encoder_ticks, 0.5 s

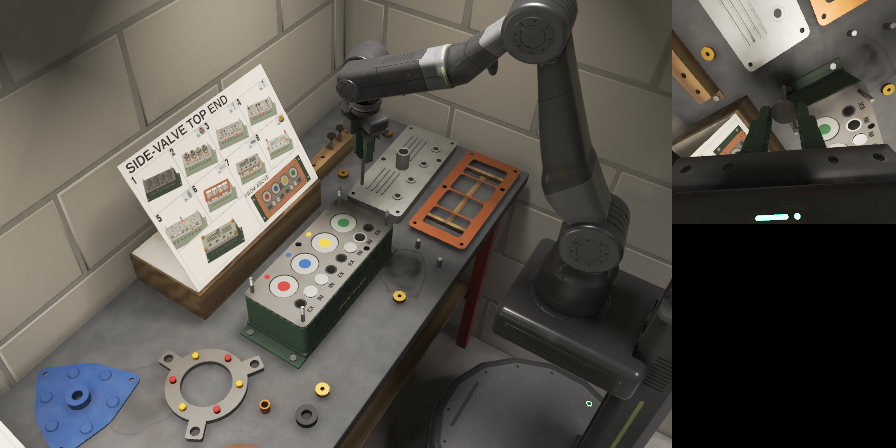R joints -11 33 81 0 66 -56, 563 26 217, 0 0 -100, -92 39 0, 28. Torso joints 463. Base. Camera -27 996 1149, 39 -58 -71, -82 -57 0
1928,2418,2975,2045,2796,1408,28,463,0,0,2048

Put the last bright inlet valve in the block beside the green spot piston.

1768,2349,3051,2048,2792,1567,0,463,0,0,2048
